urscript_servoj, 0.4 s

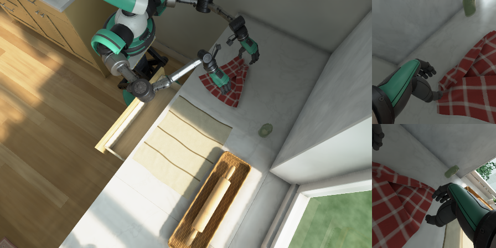R joints 95 27 -77 88 -127 85 -116, 617 -56 1006, 1 0 -100, 100 -10 1, 50, tips 15 14 124, 21 80 125, 4 79 126, -12 80 122, -28 82 109. L joints 81 33 -55 80 50 -79 31, 668 167 1002, 1 -1 -100, -100 8 -1, 51, tips 15 -14 125, 21 -79 125, 4 -80 125, -12 -80 121, -28 -82 109. Torso joints 228. Base. Camera 774 -691 2082, -19 31 -93, 88 48 -2
servoj([1.6606, 0.4656, -1.3423, 1.5327, -2.2238, 1.4853, -2.0256]) # right
rq_move(121) # right
set_thumb([0.015, 0.014, 0.124]) # right
set_index([0.021, 0.080, 0.125]) # right
set_middle([0.004, 0.079, 0.126]) # right
set_ring([-0.012, 0.080, 0.122]) # right
set_little([-0.028, 0.082, 0.109]) # right
servoj([1.4146, 0.5777, -0.9538, 1.3890, 0.8720, -1.3838, 0.5498]) # left
rq_move(120) # left
set_thumb([0.015, -0.014, 0.125]) # left
set_index([0.021, -0.079, 0.125]) # left
set_middle([0.004, -0.080, 0.125]) # left
set_ring([-0.012, -0.080, 0.121]) # left
set_little([-0.028, -0.082, 0.109]) # left
set_torso([0.228])
set_base([0.000, 0.000, 0.0000])

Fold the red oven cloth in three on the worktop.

servoj([1.6584, 0.5485, -1.3314, 1.7929, -2.1956, 1.6053, -1.8890]) # right
set_thumb([0.015, 0.014, 0.125]) # right
servoj([1.4031, 0.6295, -0.9323, 1.4847, 0.8917, -1.4311, 0.5752]) # left
rq_move(119) # left
set_index([0.021, -0.079, 0.126]) # left
set_little([-0.028, -0.082, 0.110]) # left
set_base([0.000, 0.000, -0.0001])
